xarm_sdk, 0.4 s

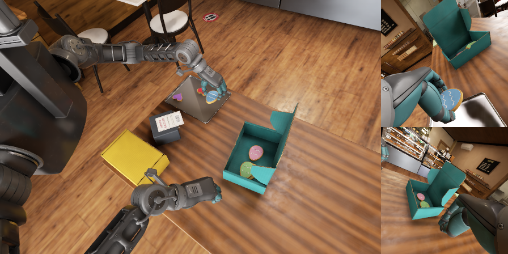R 519 -191 161, 20 9 -98, 93 30 22, 0, tips 14 42 123, 22 51 126, 4 50 125, -12 51 122. L 546 262 104, 2 -1 -100, -89 45 -2, 49, tips 16 -9 124, 21 -73 125, 4 -73 125, -12 -66 122. Base. Camera 562 -403 839, -13 56 -82, 99 2 -14
right.set_servo_cartesian([519.2, -191.1, 161.0, 167.4, -1.3, 108.4])
right.set_gripper_position(0)
right.move_thumb(14.3, 41.8, 123.2)
right.move_index(22.1, 50.6, 125.8)
right.move_middle(4.4, 49.5, 124.7)
right.move_ring(-12.5, 51.2, 122.0)
left.set_servo_cartesian([545.6, 261.6, 103.5, -179.0, 0.1, -116.6])
left.set_gripper_position(437)
left.move_thumb(15.7, -8.6, 124.4)
left.move_index(20.8, -73.1, 125.4)
left.move_middle(3.9, -72.8, 125.3)
left.move_ring(-12.0, -66.3, 121.9)
base.move(0.0, 0.0, 0.0)

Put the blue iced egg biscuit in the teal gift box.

right.set_servo_cartesian([519.1, -191.2, 160.9, 167.4, -1.3, 108.4])
right.move_thumb(14.8, 43.2, 122.8)
right.move_index(21.6, 48.6, 124.6)
right.move_middle(4.5, 48.8, 124.3)
right.move_ring(-12.5, 51.1, 122.0)
left.set_servo_cartesian([603.1, 177.7, 109.1, -178.4, 0.0, -116.1])
left.set_gripper_position(305)
left.move_thumb(15.8, -17.8, 124.1)
left.move_index(20.7, -68.6, 124.7)
left.move_middle(4.0, -68.9, 124.4)
left.move_ring(-12.1, -66.4, 121.9)
base.move(0.1, 0.1, 0.0)
